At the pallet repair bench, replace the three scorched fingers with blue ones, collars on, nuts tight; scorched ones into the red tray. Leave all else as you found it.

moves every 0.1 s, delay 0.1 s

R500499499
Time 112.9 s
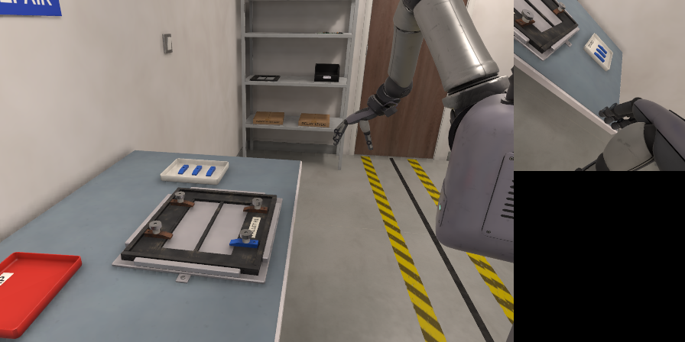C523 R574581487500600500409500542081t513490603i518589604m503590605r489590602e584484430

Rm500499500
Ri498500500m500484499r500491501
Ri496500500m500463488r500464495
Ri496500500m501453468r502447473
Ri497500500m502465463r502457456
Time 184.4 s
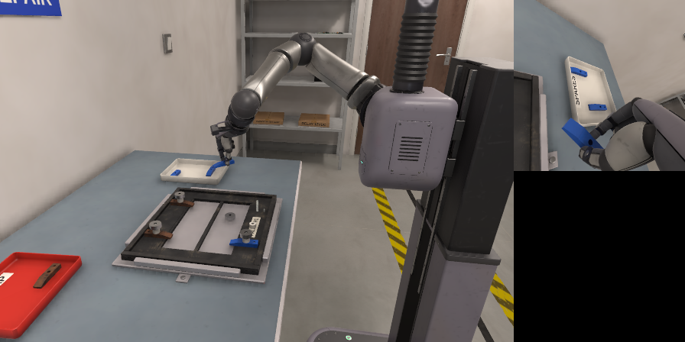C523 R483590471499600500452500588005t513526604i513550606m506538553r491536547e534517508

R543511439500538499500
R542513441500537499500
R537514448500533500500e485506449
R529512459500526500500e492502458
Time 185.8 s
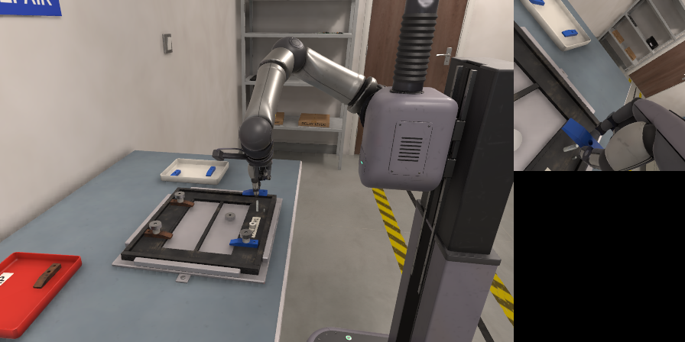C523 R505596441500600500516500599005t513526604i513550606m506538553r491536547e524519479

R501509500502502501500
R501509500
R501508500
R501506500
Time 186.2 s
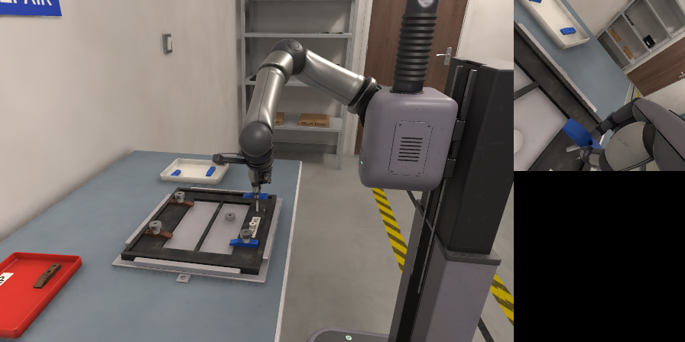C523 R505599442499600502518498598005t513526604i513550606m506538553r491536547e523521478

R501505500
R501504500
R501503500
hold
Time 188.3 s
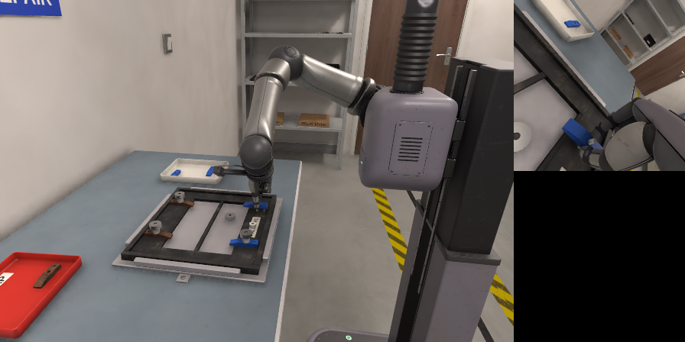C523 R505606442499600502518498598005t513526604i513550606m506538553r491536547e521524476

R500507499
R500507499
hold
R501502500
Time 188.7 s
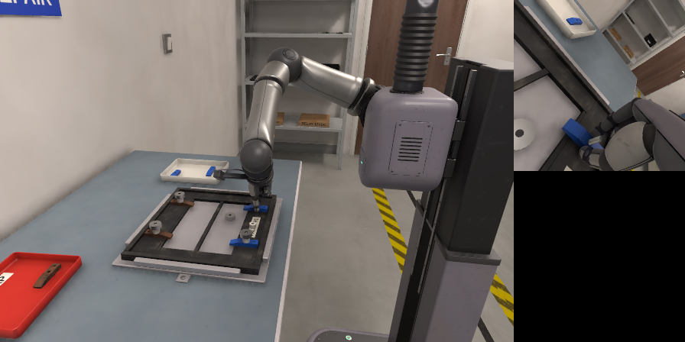C523 R505608442499600502518498598005t513526604i513550606m506538553r491536547e521525476

hold
hold
hold
Rt501504499i501496498
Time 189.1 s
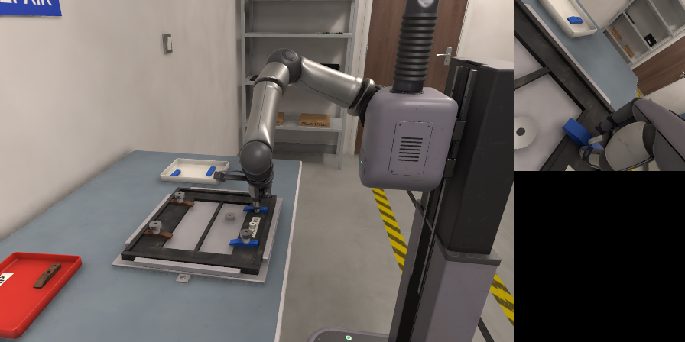C523 R505609442499600502518498598005t513526604i513550605m506538553r491536547e521526476

R500499500t500501500i500500501
R500498500t500499500i500502500
Rt500497500i500502500
R500496500t500496500i500503499
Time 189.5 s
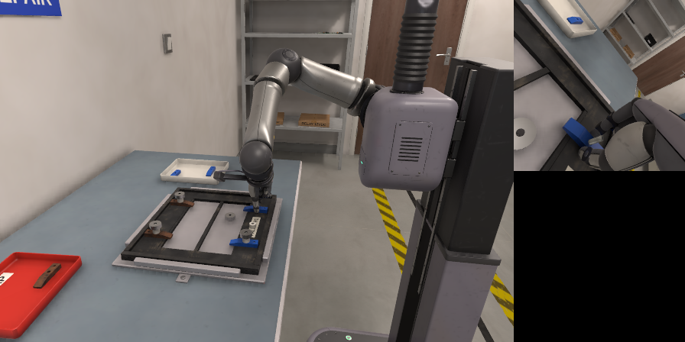C523 R505609442499600502518498598007t513525604i513552606m506538553r491536547e521526476

R501493499t500494500i499507500m500500502r500499502
R501488499t500497500m500497504r500499504
R501483499t500499500m500500504r500499504
R501477500m500500503r500499505
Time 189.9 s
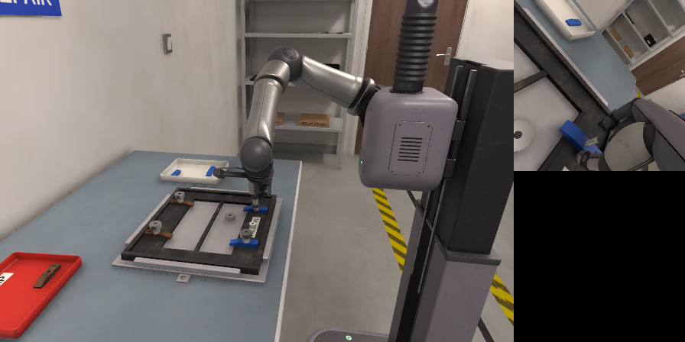C523 R505606442499600502518498598015t513520604i512558606m506536556r491535550e521525476

R500474497500498500500m500502504r500499504
R497482481500489500500
R494493462499477500500r500500502
R491503448498468499500m499500502
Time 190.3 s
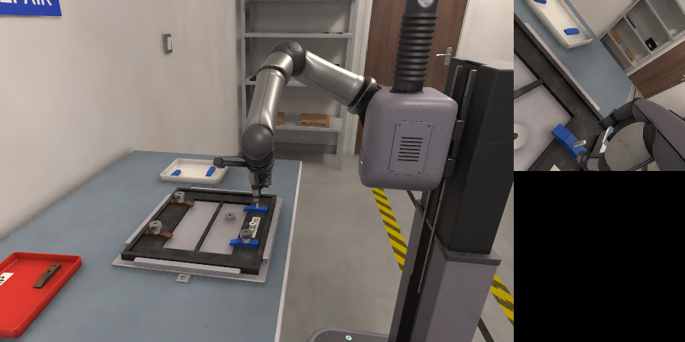C523 R504600439499600502512498599016t513520604i512559606m506538560r491534554e523521477

R491507444498466499500
R493506458499474499500
Rm500499501
R499501490
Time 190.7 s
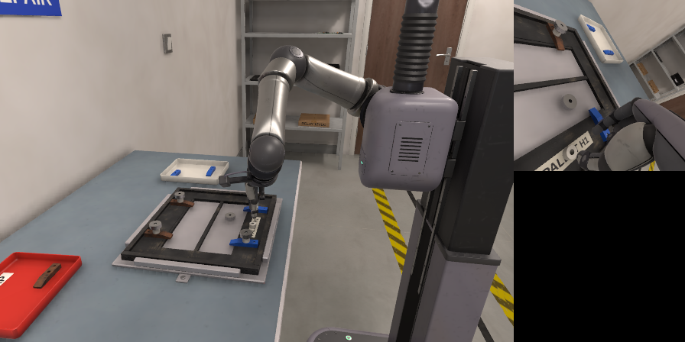C523 R502602424500600501480499598016t513520604i512559606m505537561r491534555e522523465

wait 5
R500500501
hold
hold
hold
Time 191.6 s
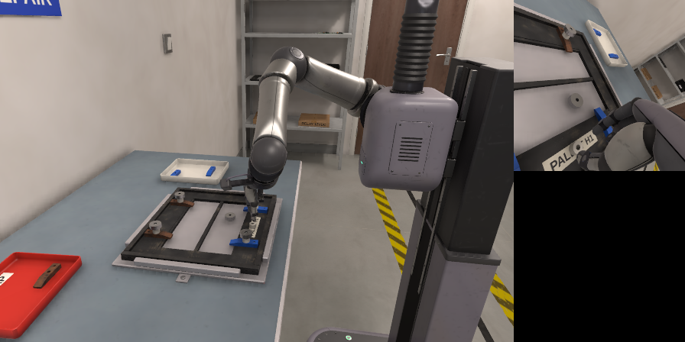C523 R502602422500600500477500597015t513520604i512559606m505537562r491534555e523524463

R501505500
R502511499
R502516499
R501517499
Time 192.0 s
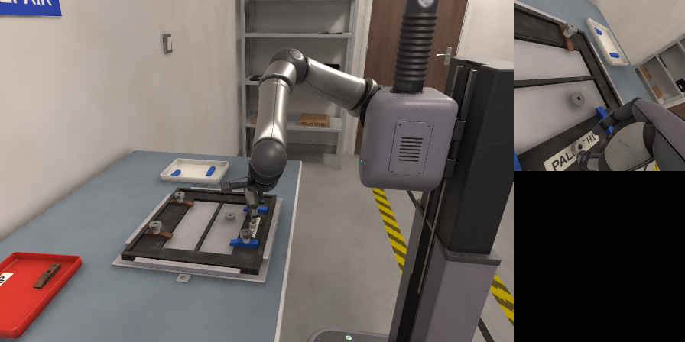C523 R502604422500600500477500597015t513520604i512559606m505537562r491534555e522525463

R501514500
R501511500
hold
R500503500
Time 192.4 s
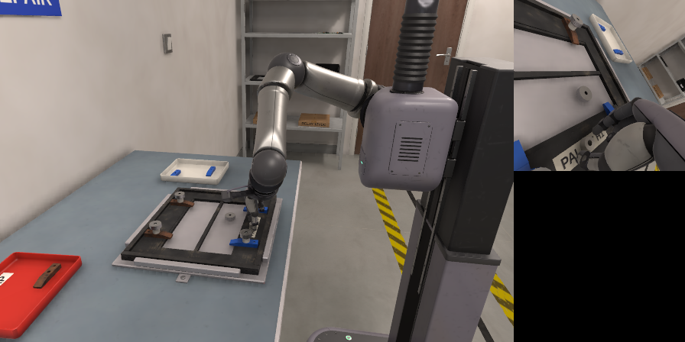C523 R502608422500600500477500597015t513520604i512559606m505537562r491534555e521527462

hold
hold
hold
Rt500504500i501494499
Rt500505500i501493499
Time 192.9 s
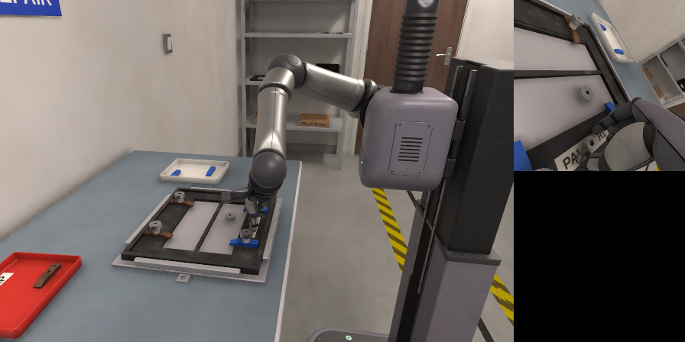C523 R502609422500600500477500597015t513520604i512559606m505537562r491534555e521528462

hold
Rt500504500i500496500
Rt500504500i500497500
Rt500504500i500497500
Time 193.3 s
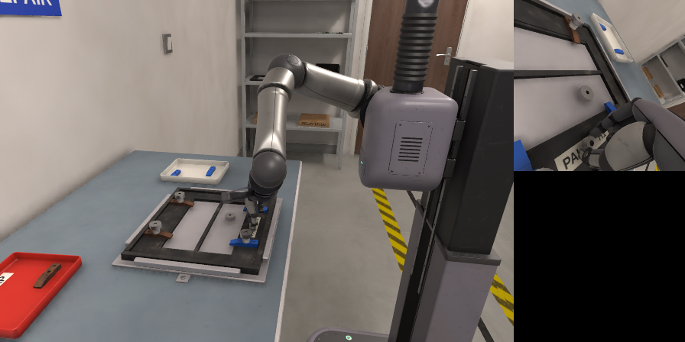C523 R502609422500600500477500597006t513525604i513552605m505537562r491534555e521528462

Rt500501500i500499500
Rt500505498i500495498m500500499r500500499
Rt500508497i501492497m500500497r500500497
R501497500
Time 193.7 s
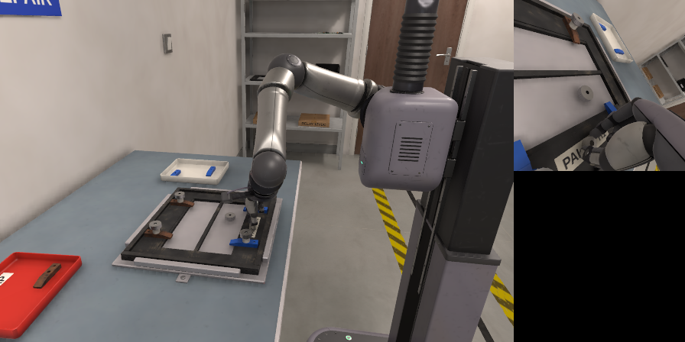C523 R502609422500600500477500597005t513526605i513551605m505537562r491534555e521528462

R501494500t501508498i501492498m500500497
R501489500i501493498m500500497r500500498
R501485500t502505499i501495499r500500498
R500480500t501503499i500497499m500500497r500500498
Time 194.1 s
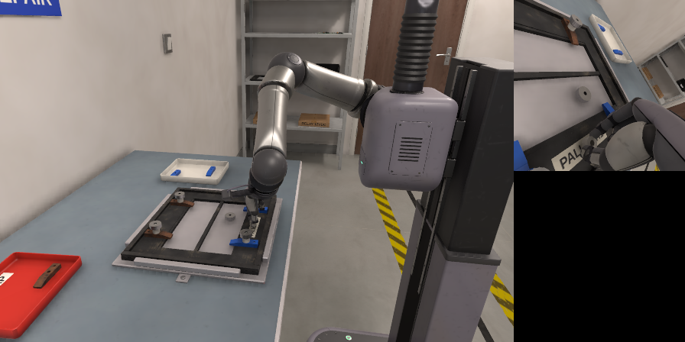C523 R502607422500600500477500597004t512527604i513550605m505537557r491534552e522527462

R501475503500498500500m500500499r500501498
R503473518500486500500r500501499
R505474536500473500500m500500501r500501500
R507482551500462500500
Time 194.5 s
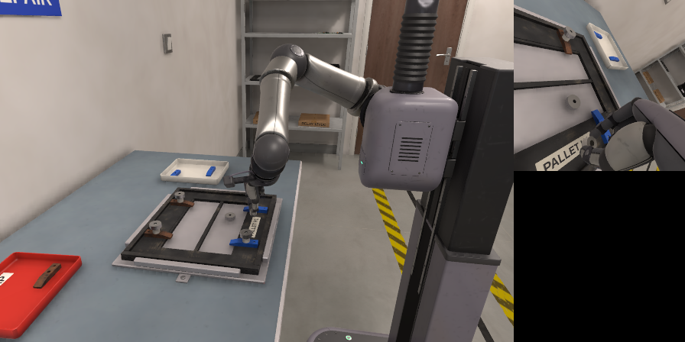C523 R502600425500600500470500595005t513526604i513551605m505537556r491535550e523523465

R508491555500460500500
R507498541500469500500t501505499i501495499
R505500522t501506499m500500499
R503500507t501507498i501494498r500500499
